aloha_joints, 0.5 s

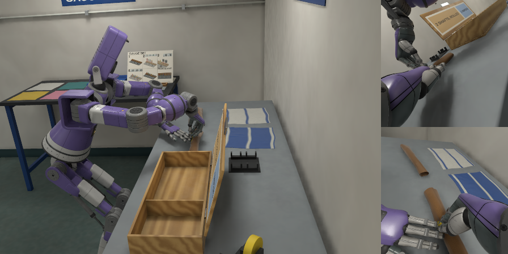R joints 117 26 -83 77 -86 71 -164, 570 -19 923, -36 1 -93, 73 63 -28, 0, tips 16 42 125, 21 52 126, 4 44 124, -13 47 122. L joints 105 46 -102 127 13 -50 74, 479 12 837, 26 -18 -95, -77 56 -32, 30, tips 55 -104 75, 27 -143 97, 4 -154 102, -18 -145 97. Torso joints 364. Base. Camera 762 -1707 1628, -11 92 -37, 99 9 -6
[1.838, 0.794, -1.773, 2.218, 0.230, -0.881, 1.297, 0.31, 0.055, -0.104, 0.075, 0.027, -0.143, 0.097, 0.004, -0.154, 0.102, -0.018, -0.145, 0.097, 2.050, 0.454, -1.453, 1.350, -1.509, 1.241, -2.869, 0.00, 0.016, 0.042, 0.125, 0.021, 0.052, 0.126, 0.004, 0.044, 0.124, -0.013, 0.047, 0.122, 0.364, 0.000, 0.000, 0.000]

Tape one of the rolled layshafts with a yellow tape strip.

[1.832, 0.788, -1.774, 2.205, 0.230, -0.875, 1.296, 0.31, 0.055, -0.104, 0.075, 0.027, -0.143, 0.096, 0.004, -0.154, 0.102, -0.018, -0.144, 0.099, 2.050, 0.453, -1.453, 1.348, -1.508, 1.241, -2.871, 0.00, 0.019, 0.074, 0.108, 0.019, 0.031, 0.116, 0.005, 0.037, 0.119, -0.013, 0.047, 0.122, 0.364, 0.000, 0.000, 0.000]
